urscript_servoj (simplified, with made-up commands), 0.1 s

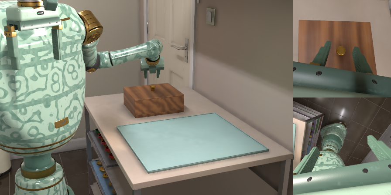R joints 129 53 -89 117 -106 133 -161, 344 -226 480, 0 0 -100, 0 -100 0, 110. L joints -40 32 66 108 59 -126 -51, 17 721 177, -38 51 -77, 78 63 3, 50. Torso joints 395. Base. Camera 1042 -780 670, -55 77 -32, 82 57 -1
right: servoj([2.2590, 0.9183, -1.5529, 2.0361, -1.8578, 2.3299, -2.8022])
right: rq_move(0)
left: servoj([-0.6974, 0.5516, 1.1452, 1.8861, 1.0289, -2.1968, -0.8967])
left: rq_move(139)
set_torso([0.395])
set_base([0.000, 0.000, 0.0000])

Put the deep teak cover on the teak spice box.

left: servoj([-0.7053, 0.4903, 1.1190, 2.0615, 0.9875, -2.3850, -0.7698])
set_base([0.000, 0.000, 0.0001])
